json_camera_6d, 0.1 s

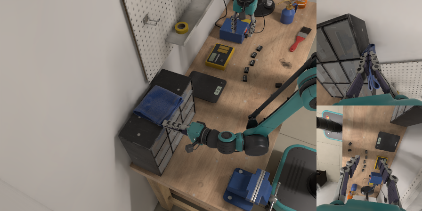R 366 -325 1287, 16 56 82, -86 -33 39, 60. L 38 78 1210, -82 -22 52, -30 -60 -74, 2. Camera 1366, -16 -56 -82
{"right": {"position": [0.366, -0.325, 1.287], "rotation": [-0.486, 0.763, -0.427, -0.860, -0.329, 0.391], "gripper": 0.060}, "left": {"position": [0.038, 0.078, 1.210], "rotation": [-0.480, 0.766, -0.429, -0.305, -0.604, -0.737], "gripper": 0.002}}

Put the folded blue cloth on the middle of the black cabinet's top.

{"right": {"position": [0.366, -0.325, 1.287], "rotation": [-0.486, 0.762, -0.428, -0.860, -0.329, 0.391], "gripper": 0.060}, "left": {"position": [0.039, 0.079, 1.212], "rotation": [-0.480, 0.766, -0.429, -0.305, -0.604, -0.736], "gripper": 0.000}}
